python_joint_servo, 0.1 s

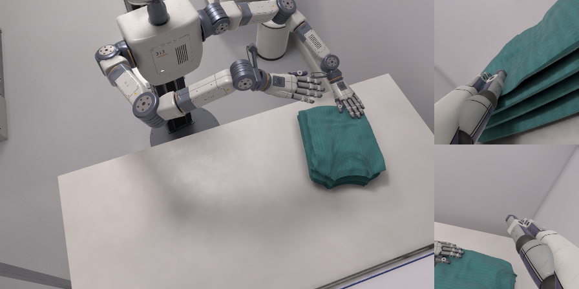R joints 100 -5 -69 67 86 -56 23, 542 260 385, -2 39 -92, 55 77 31, 30, tips 55 104 74, 27 144 97, 5 154 102, -18 145 97, -40 123 85. L joints -9 75 -10 75 153 -16 -81, 540 606 5, 47 -3 -88, -88 8 -47, 32, tips 55 -105 73, 27 -146 93, 4 -157 98, -18 -147 95, -40 -123 85. Torso joints 639. Base. Camera 1057 -245 1333, -43 18 -89, 46 89 -4
right.servo_j([1.743, -0.082, -1.204, 1.166, 1.496, -0.977, 0.394])
right.gripper.move(0.030)
right.move_thumb(0.055, 0.104, 0.074)
right.move_index(0.027, 0.144, 0.097)
right.move_middle(0.005, 0.154, 0.102)
right.move_ring(-0.018, 0.145, 0.097)
right.move_little(-0.040, 0.123, 0.085)
left.servo_j([-0.153, 1.308, -0.168, 1.312, 2.666, -0.287, -1.405])
left.gripper.move(0.032)
left.move_thumb(0.055, -0.105, 0.073)
left.move_index(0.027, -0.146, 0.093)
left.move_middle(0.004, -0.157, 0.098)
left.move_ring(-0.018, -0.147, 0.095)
left.move_little(-0.040, -0.123, 0.085)
torso.move(0.639)
base.move(0.000, 0.000, 0.000)

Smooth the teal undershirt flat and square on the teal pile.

right.servo_j([1.743, -0.098, -1.203, 1.135, 1.502, -0.978, 0.376])
right.gripper.move(0.029)
right.move_thumb(0.056, 0.104, 0.074)
right.move_index(0.026, 0.143, 0.097)
right.move_middle(0.005, 0.153, 0.102)
left.servo_j([-0.092, 1.299, -0.240, 1.282, 2.638, -0.298, -1.383])
left.gripper.move(0.016)
left.move_thumb(0.055, -0.103, 0.075)
left.move_index(0.026, -0.137, 0.103)
left.move_middle(0.004, -0.146, 0.109)
left.move_ring(-0.018, -0.142, 0.101)
left.move_little(-0.040, -0.126, 0.078)
torso.move(0.638)
